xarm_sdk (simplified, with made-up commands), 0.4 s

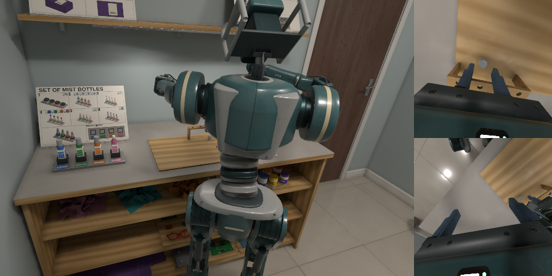R 417 3 256, 0 0 -100, 0 100 0, 110. L 523 187 75, 0 -1 -100, -52 86 0, 39. Base. Camera -767 36 663, 89 11 -44, 17 -98 8
right.set_servo_cartesian([416.5, 3.1, 256.1, -180.0, 0.0, -180.0])
right.set_gripper_position(850)
left.set_servo_cartesian([522.5, 186.9, 75.4, -179.8, -0.4, -148.9])
left.set_gripper_position(305)
base.move(0.0, 0.0, 0.0)

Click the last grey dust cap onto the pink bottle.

right.set_servo_cartesian([416.5, 3.0, 256.1, -180.0, 0.0, -180.0])
left.set_servo_cartesian([522.5, 187.2, 61.8, -179.8, -0.3, -148.9])
base.move(0.1, 0.1, 0.0)
